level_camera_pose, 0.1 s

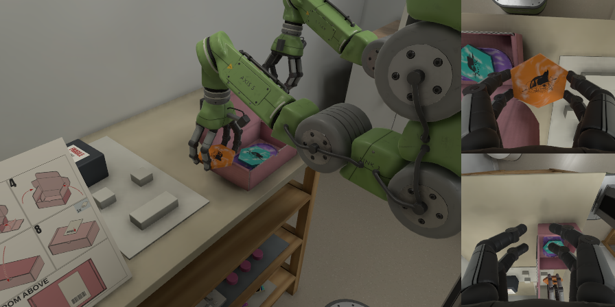R 155 442 1025, -16 97 -17, 75 1 -67, 34, tips 18 -25 146, 18 25 146, -18 25 147, -18 -25 146. L -30 498 724, -2 100 0, -66 -2 -75, 81, tips 18 50 147, 18 -47 147, -18 -47 147, -18 50 146. Base. Camera 603, 1 57 82, 100 -1 0
R539610506484597483575501433034t500500500i500500500m500500500r500500500 L493625431498600500434498425081t500500500i500500500m500500500r500500500 B500500500

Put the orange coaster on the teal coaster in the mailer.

Rt500501500 L502625441499600500434499425066t500486499i500525497m500525497r500471497
